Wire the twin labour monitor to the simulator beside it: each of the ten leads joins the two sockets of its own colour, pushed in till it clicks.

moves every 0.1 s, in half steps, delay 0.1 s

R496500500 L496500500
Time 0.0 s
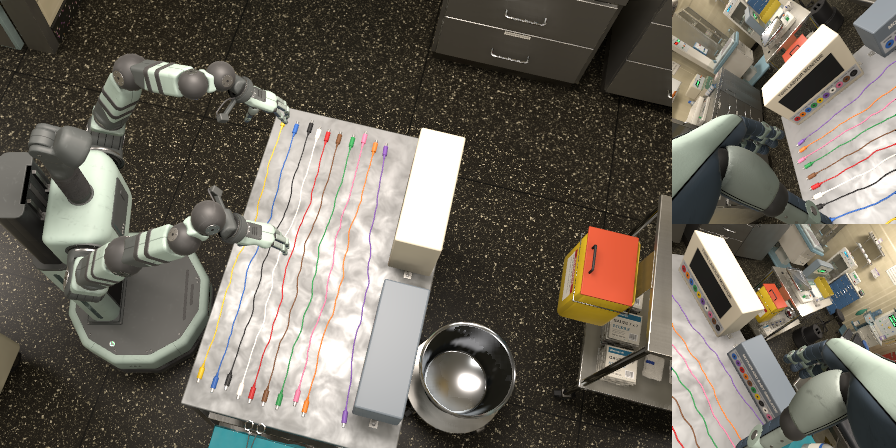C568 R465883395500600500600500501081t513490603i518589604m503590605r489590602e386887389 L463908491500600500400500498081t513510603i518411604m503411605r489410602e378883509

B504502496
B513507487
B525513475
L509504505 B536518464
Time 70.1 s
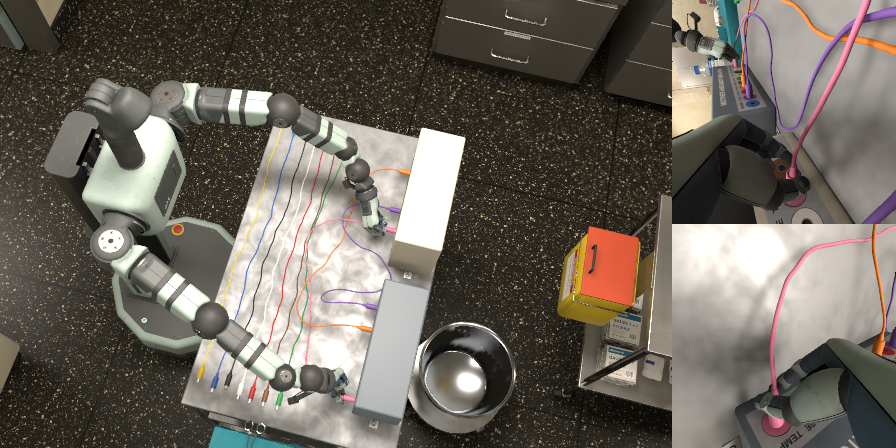C568 R513997328550569448511555583002t519526605i514545605m506537553r491536547e429933364 L543995450564575484524500597009t513476604i513445605m505464562r492467555e470916503

Rt495495499i499510499m500498503r500499504
Rt494496499i499511500m500499506r500497505 Li500504500
Rt494498499i499506501m500500505r500498506
Rt498501500m500500503r500499505
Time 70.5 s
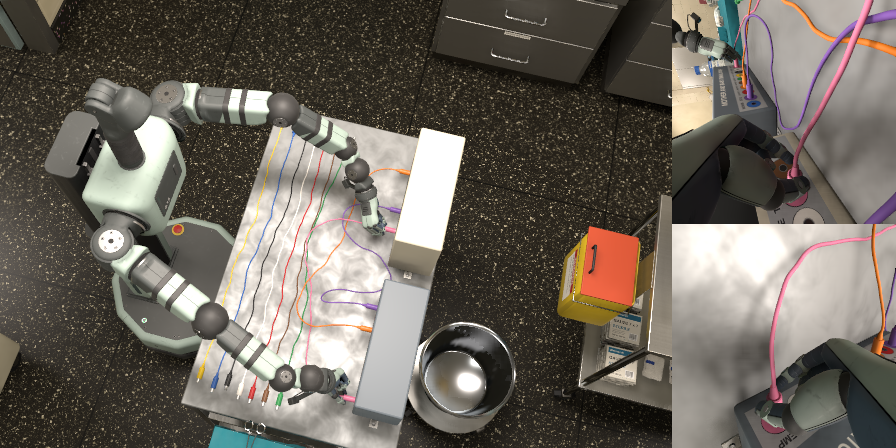C568 R513997328551569448511555583011t514522604i513554605m506536557r492534551e429933364 L543995451564575484524500597008t513476604i513447605m505464562r492467555e470915503

Rm499500502r500500504 L496500501i500504500
Ri500499500 Li500504500
Rt501502500m500500502 Li501504500
Rm500500502 Lt500501500i501505500
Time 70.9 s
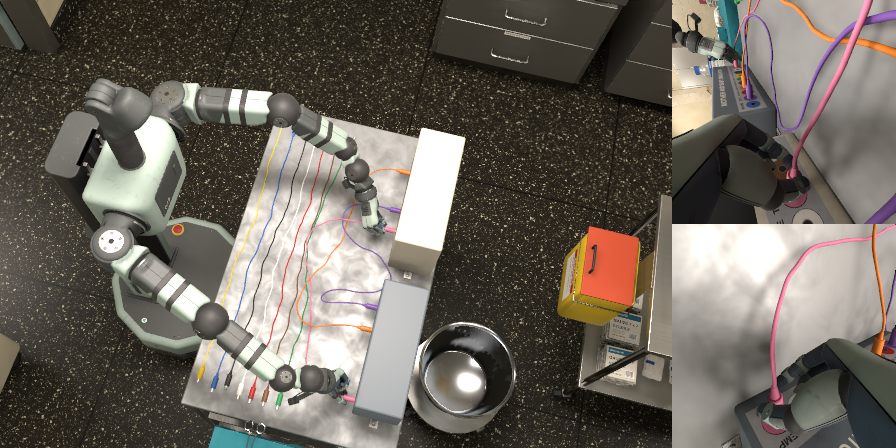C568 R513997328551569448511555583011t512522605i513555605m505536559r492534555e429933364 L543995451564575484524500597006t513476604i513451605m505464562r492467555e470915503

Li501504500
Rm500500502 Li500505500
Rt500502500 Lt500496500i500503499
Lt500496499i500502498m501500498r500499499
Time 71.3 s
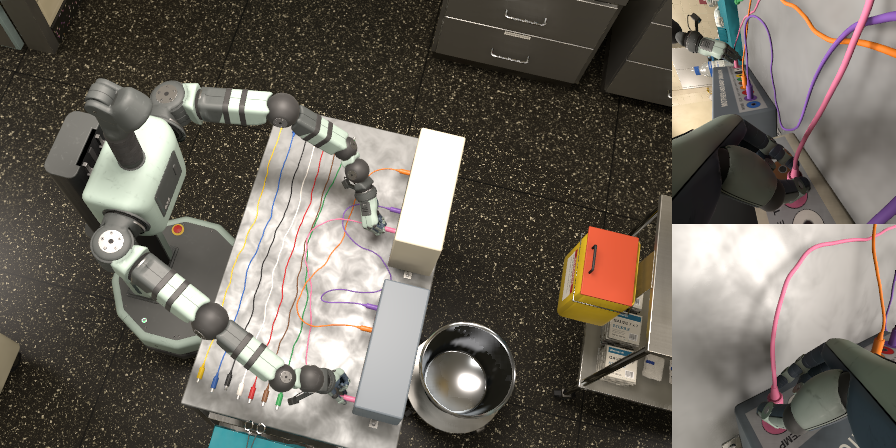C568 R513997328551569448511554583010t513523605i513555605m505536561r492534555e429933364 L543995450564575484524500597005t513477604i514455606m505464562r492467555e470915503

Rm500501501 Lt500494499i501504498r500499498
Rt500502499 Lt500495499i501504498m500500497
Li501505499r500500498
Rt501503499 Lm500500498
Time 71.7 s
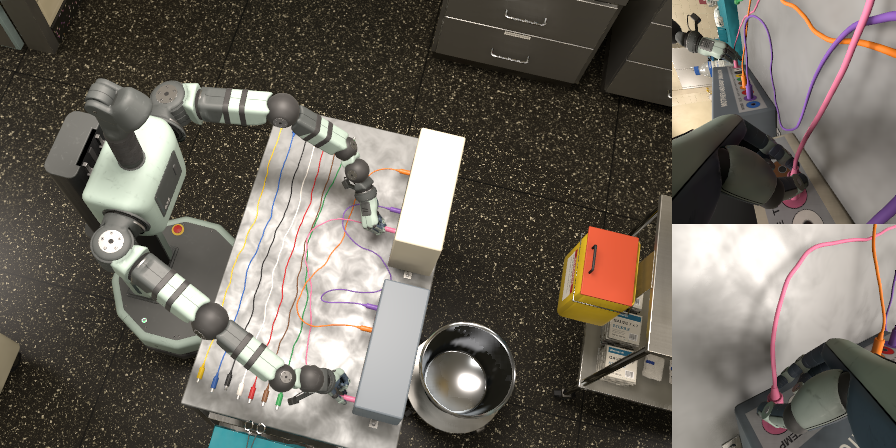C568 R513997328551569448511555583010t512523605i513555605m505537562r492534555e429933364 L543995450564575484524500597000t513473604i514456605m505464560r492466553e470915503

Lt500497500
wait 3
Rt500503500
L509496502t500496499i500506498m500500499r500500499
L525490500t500494498i501507497m500499498r500499498
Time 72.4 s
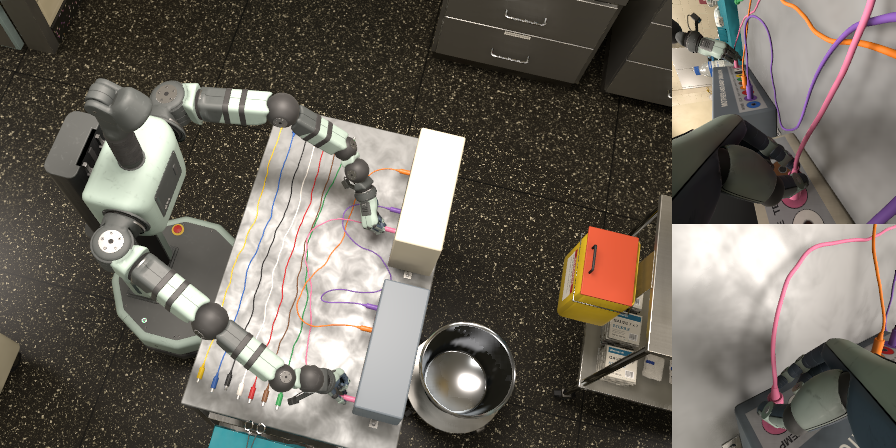C568 R513997328551569448511554583010t513523604i513555605m505537562r492534555e429933364 L543995450564575484524500597000t513473605i514456606m505464558r492466552e470915503

L531488500t500492498i501508497m500500498
L531488500t499491497i501509496m500500497r500500498
Lt498490497i501510496r500500498
L526492503t498492498i501508497m500500498
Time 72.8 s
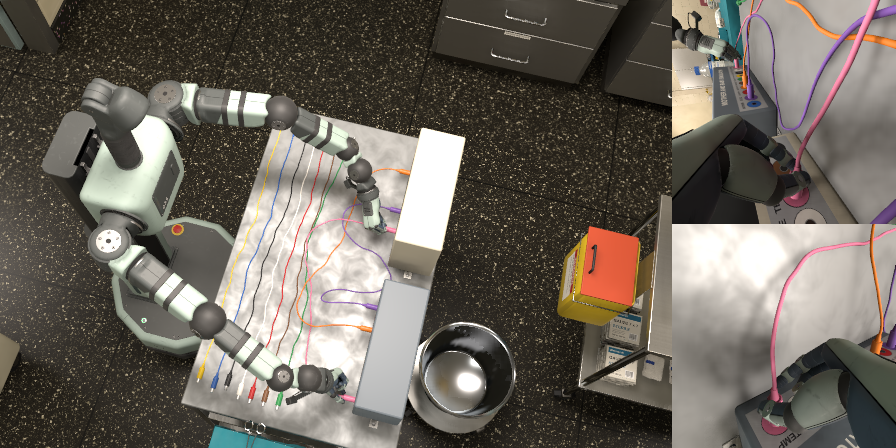C568 R512996328551569448511554583009t513524605i513555605m505537562r492534555e429933364 L544995450562576484525500597000t516473605i514457605m506463556r492465550e470919502

Rt500501499 Lt497492498i501507498m500499499r500499499
R501500504 L520492505m500499500
R499498504e501486498 L512496505i501508497m500500501r500500501
R497496505e504478499 L505500505t498496499i500504498
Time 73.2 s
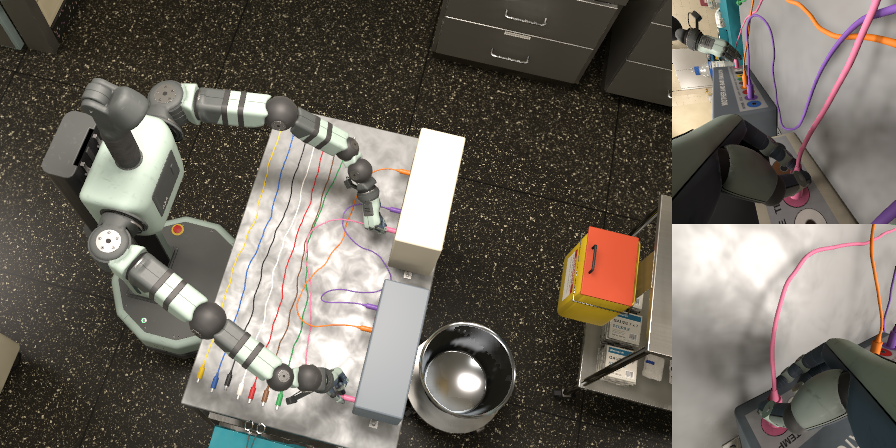C568 R512997329551569448511554583009t513524604i513555605m505537562r492534555e429933364 L544995450562576484525500597001t516473605i514456606m506463554r492465549e470919502

R495494503 L501500504t501500500i500500499m500501500r500501500
R491488511e510458508 L492490508t501501500i500499500m500500499r500500499
R475474513499504498500 L478474512499496498500t501502500i500499500
R462462512502514493500 L462462521499488498500i500499500
